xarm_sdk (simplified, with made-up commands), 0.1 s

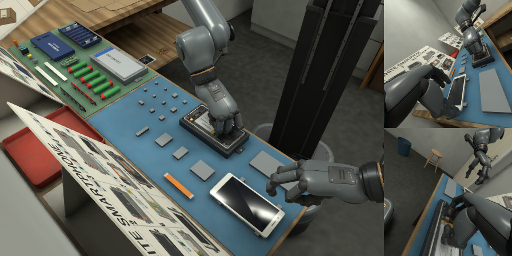R 438 -157 28, -1 0 -100, 44 90 -1, 10, tips 17 27 107, 25 63 108, 6 44 72, -13 41 64. L 577 56 81, 10 -33 -94, -25 91 -34, 60, tips 17 -8 124, 27 -84 125, 6 -85 124, -13 -41 67. Camera 934 34 604, -58 -33 -74, -49 87 -1
right.set_servo_cartesian([437.8, -157.0, 28.0, -179.6, -0.7, 154.1])
right.set_gripper_position(86)
right.move_thumb(17.0, 27.1, 107.2)
right.move_index(25.4, 62.9, 107.8)
right.move_middle(5.6, 43.8, 72.0)
right.move_ring(-13.2, 40.6, 64.0)
left.set_servo_cartesian([577.1, 56.3, 80.7, -160.1, 0.3, -164.5])
left.set_gripper_position(533)
left.move_thumb(16.7, -8.3, 124.0)
left.move_index(27.0, -84.5, 124.7)
left.move_middle(5.6, -85.4, 124.3)
left.move_ring(-13.1, -40.6, 66.8)

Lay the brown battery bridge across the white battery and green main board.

right.set_servo_cartesian([437.0, -156.5, 32.4, -179.6, -0.7, 154.1])
right.set_gripper_position(93)
right.move_thumb(17.0, 28.1, 107.1)
right.move_index(25.4, 63.3, 108.8)
right.move_middle(5.6, 43.7, 72.7)
right.move_ring(-13.1, 40.6, 64.7)
left.set_servo_cartesian([577.3, 56.4, 80.7, -160.1, 0.3, -164.5])
left.set_gripper_position(535)
left.move_thumb(17.1, -7.7, 124.0)
left.move_index(27.1, -84.7, 124.7)
left.move_middle(5.6, -85.8, 124.5)
left.move_ring(-13.1, -40.7, 66.8)
